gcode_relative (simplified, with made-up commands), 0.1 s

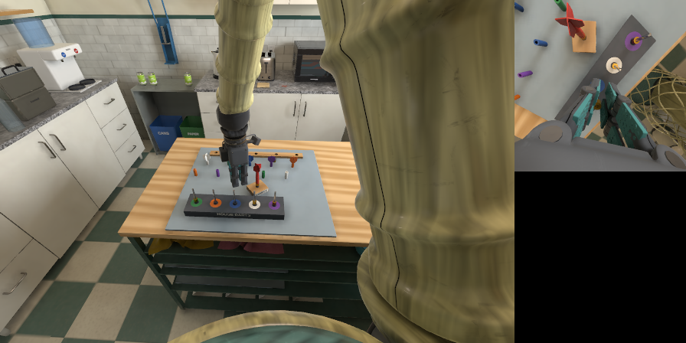R 623 -171 157, -1 0 -100, -100 7 1, 12. Base. Head -23 41. Camera 128 -33 635, 70 -29 -66, -38 -92 0

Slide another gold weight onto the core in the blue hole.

G91 G1 X0.7 Y0.8 Z0.7 A0.0 B0.0 C0.0 S0.0
